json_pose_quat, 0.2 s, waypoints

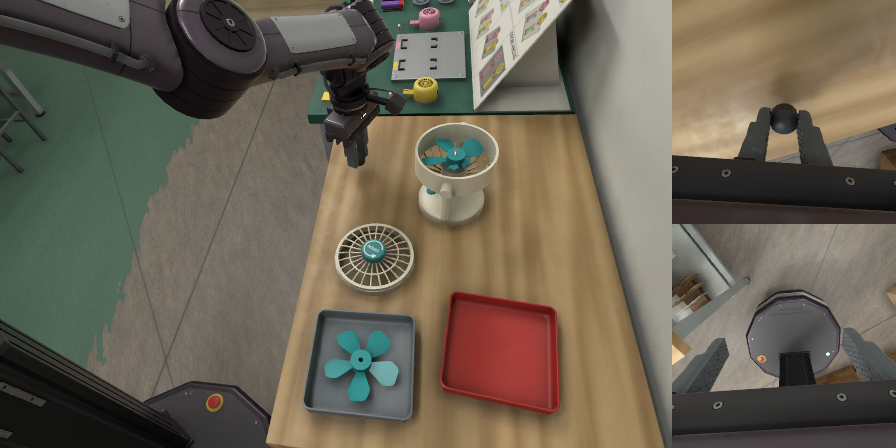R 375 21 935, 0 0 -100, 0 -100 0, 110. L 99 697 841, 0 -1 -100, 7 -100 1, 25. Base. Camera 518 230 1436, -46 41 -79, 78 61 -14
{"right": {"position": [0.375, 0.021, 0.935], "rotation": [0.001, 1.000, 0.000, -0.001], "gripper": 0.110}, "left": {"position": [0.099, 0.697, 0.841], "rotation": [0.003, 0.999, 0.037, 0.000], "gripper": 0.025}, "base": [0.000, 0.000, 0.000]}

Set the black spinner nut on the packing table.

{"left": {"position": [0.099, 0.697, 0.819], "rotation": [0.001, 0.999, -0.052, 0.000], "gripper": 0.001}}
